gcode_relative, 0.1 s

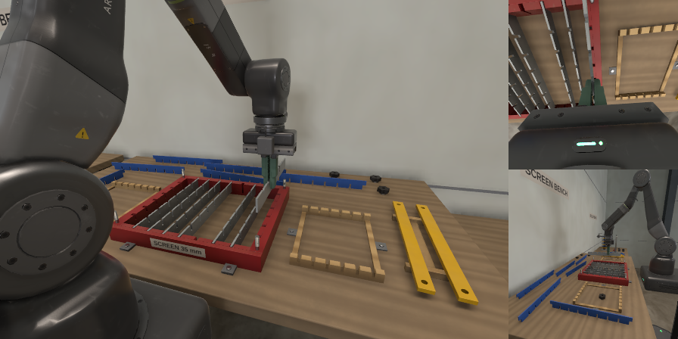R 435 -149 115, -3 -1 -100, 1 -100 1, 4. Base. Camera -61 -279 345, 88 30 -36, 31 -95 -2

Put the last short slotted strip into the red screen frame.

G91 G1 X-10.4 Y26.6 Z0.4 A0.0 B0.3 C0.0 S0.0
